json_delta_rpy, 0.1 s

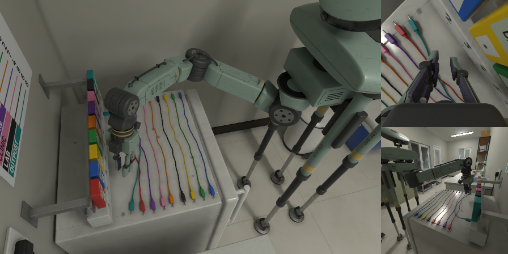R 827 71 73, 16 20 -97, 78 -63 0, 22. Base. Camera 761 526 821, -20 -59 -78, -96 26 5

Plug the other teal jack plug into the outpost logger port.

{"arm": {"position": {"x": -1.1, "y": 25.1, "z": -1.4}, "rotation": {"roll": -0.3, "pitch": 0.0, "yaw": 4.6}}}
